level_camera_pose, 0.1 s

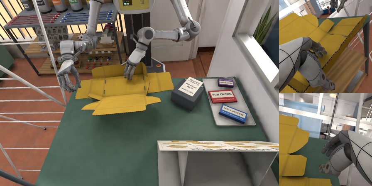R -373 600 597, 35 79 -50, -28 -42 -86, 32, tips 15 27 134, 25 74 135, 6 75 135, -11 75 131. L -99 663 763, -20 98 -2, 45 11 89, 86, tips 10 0 134, 25 -101 136, 7 -101 135, -11 -102 131. Base. Camera 690, -5 75 66, 100 7 0
R407650399535579450472458414032t500500500i500500500m500500500r500500500 L475666441480598498545511589086t500500500i500500500m500500500r500500500 B500500500

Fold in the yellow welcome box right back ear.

R406654397535579449470458414032 L475667441478598500549511587085t500499500i500501500
